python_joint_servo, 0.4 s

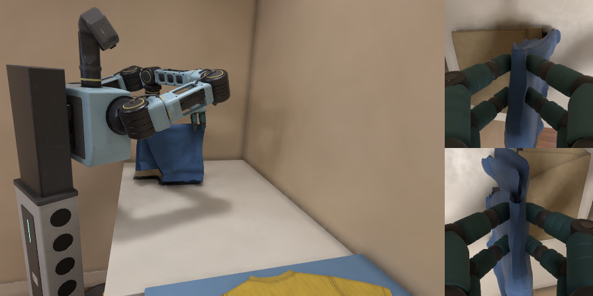R joints 113 21 -85 120 106 -83 44, 318 31 261, 12 17 -98, 55 81 21, 4, tips 19 -12 129, 19 9 128, -19 9 128, -19 -12 129. L joints 112 -7 -94 67 -81 95 -54, 482 -83 265, 20 10 -97, -57 -79 -20, 7, tips 18 12 129, 19 -11 129, -19 -11 129, -19 10 129. Torso joints 648. Base. Camera -380 -898 492, 76 59 -26, 63 -78 7
right.servo_j([1.966, 0.373, -1.480, 2.091, 1.858, -1.440, 0.773])
right.gripper.move(0.004)
right.move_thumb(0.019, -0.012, 0.129)
right.move_index(0.019, 0.009, 0.128)
right.move_middle(-0.019, 0.009, 0.128)
right.move_ring(-0.019, -0.012, 0.129)
left.servo_j([1.953, -0.115, -1.639, 1.161, -1.409, 1.657, -0.950])
left.gripper.move(0.007)
left.move_thumb(0.018, 0.012, 0.129)
left.move_index(0.019, -0.011, 0.129)
left.move_middle(-0.019, -0.011, 0.129)
left.move_ring(-0.019, 0.010, 0.129)
torso.move(0.648)
base.move(0.000, 0.000, 0.000)

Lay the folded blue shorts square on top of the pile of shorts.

right.servo_j([1.916, 0.313, -1.540, 2.039, 1.762, -1.375, 0.771])
right.gripper.move(0.000)
right.move_thumb(0.019, 0.004, 0.121)
right.move_index(0.019, -0.013, 0.115)
right.move_middle(-0.019, -0.014, 0.115)
right.move_ring(-0.019, 0.014, 0.115)
left.servo_j([1.914, -0.052, -1.687, 1.227, -1.453, 1.611, -0.955])
left.gripper.move(0.000)
left.move_thumb(0.019, 0.005, 0.127)
left.move_index(0.019, -0.002, 0.125)
left.move_middle(-0.019, -0.003, 0.125)
left.move_ring(-0.019, 0.002, 0.125)
